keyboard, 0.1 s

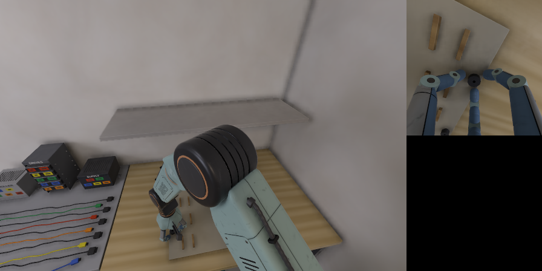R -131 709 328, 0 100 0, -100 0 -5, 36, tips 0 -26 147, 23 13 146, -22 13 146. Base. Camera 734, 0 56 83, 100 0 0

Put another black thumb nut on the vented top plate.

> x8 thumb 0 -1 0 middle 0 1 0
